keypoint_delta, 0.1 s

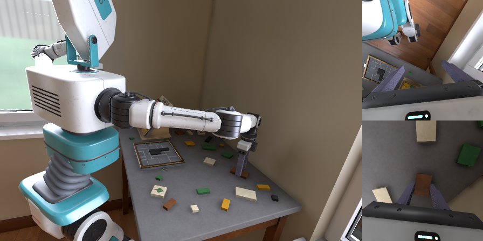R 337 528 801, 0 100 -1, 57 0 82, 51. L -440 276 1013, 0 100 0, -84 0 54, 128. Base. Camera 548, 3 35 94, 100 -9 0

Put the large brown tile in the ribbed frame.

R498491501505500508495500491 L500500500 B500500500
